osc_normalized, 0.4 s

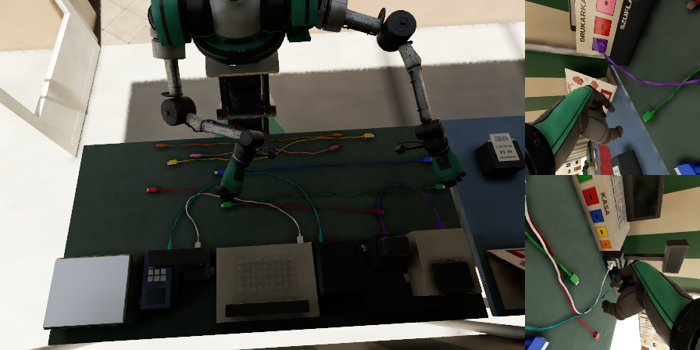R 528 -90 123, -1 -65 -76, 100 0 -1, 18, tips 15 24 124, 15 71 126, 6 43 74, -10 41 66, -22 39 60. L 535 680 117, -1 64 -77, -100 -3 -1, 18, tips 15 -23 125, 15 -70 126, 6 -43 74, -10 -41 66, -21 -39 59. Base. Camera 875 41 1099, -37 1 -93, 7 100 -2

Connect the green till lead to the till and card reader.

[0.000, 0.000, 0.000, 0.000, 0.000, 0.000, 0.63, 0.000, 0.000, 0.000, 0.000, 0.000, 0.000, 0.000, 0.000, 0.000, 0.000, 0.000, 0.000, 0.000, 0.000, 0.000, 0.000, 0.000, 0.000, 0.000, 0.000, 0.000, 0.61, 0.000, 0.000, 0.000, 0.000, 0.000, 0.000, 0.000, 0.000, 0.000, 0.000, 0.000, 0.000, 0.000, 0.000, 0.000, -0.070, 0.096, 0.000]
